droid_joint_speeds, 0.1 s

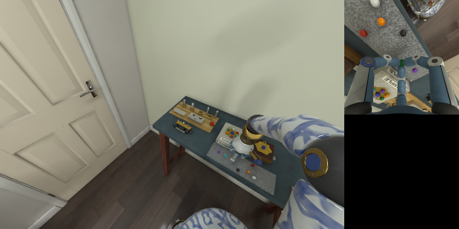R joints -20 20 -1 110 1 50 -95, 456 134 47, -1 1 -100, -38 92 1, 9, tips 0 -12 132, 12 7 133, -10 6 132. Torso joints 518. Base. Camera 5 202 648, 58 44 -69, 61 -79 0

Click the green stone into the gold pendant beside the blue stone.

[0.32, 0.36, -0.04, -0.71, 0.02, 0.35, -0.36, 1.00, 0.000, 0.011, -0.008, -0.021, -0.009, -0.010, 0.020, -0.010, -0.010, 0.000, 0.000, 0.000, 0.00]
